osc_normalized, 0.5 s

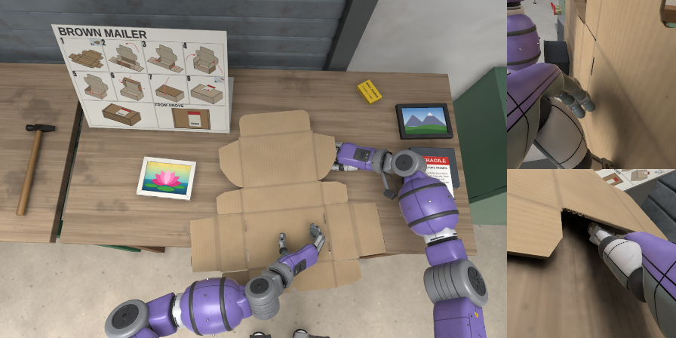R 662 -101 818, 17 21 -96, 32 91 25, 29, tips 56 104 75, 26 141 100, 4 154 102, -18 145 97. L 438 21 868, 76 6 -65, -12 99 -5, 64, tips 16 -8 124, 21 -86 125, 4 -86 126, -13 -87 121. Base. Camera 334 136 1784, 30 1 -95, 4 -100 0

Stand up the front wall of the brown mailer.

[0.002, 0.010, 0.003, 0.004, 0.004, 0.004, 0.41, 0.000, 0.000, 0.000, -0.002, -0.006, 0.006, 0.000, 0.000, 0.000, 0.000, 0.000, 0.000, -0.002, 0.003, -0.012, 0.019, 0.005, 0.004, -0.26, -0.011, -0.003, -0.002, 0.000, 0.000, 0.000, 0.000, 0.000, 0.000, 0.000, 0.000, 0.000, 0.000, 0.000, 0.000]
